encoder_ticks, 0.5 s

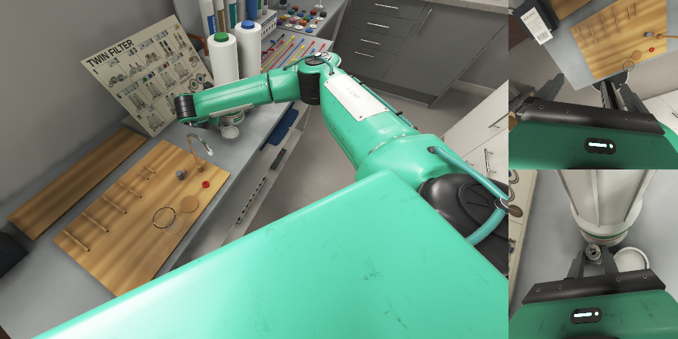R joints 82 20 -103 83 -134 89 114, 719 -144 39, 47 -45 -76, -68 -73 1, 33. L joints -10 129 34 123 133 -84 46, 403 300 384, 0 0 -100, 0 -100 0, 110. Torso joints 663. Base. Head -25 57. Camera 119 -29 581, 49 -24 -84, -43 -90 0
2981,2270,877,2990,524,3061,3340,33,1938,3515,2431,3446,3558,1089,2572,110,663,0,0,2048,1758,2693

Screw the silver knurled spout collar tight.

2980,2259,880,2972,535,3078,3358,20,1937,3517,2432,3444,3558,1088,2570,110,662,0,0,2048,1759,2692
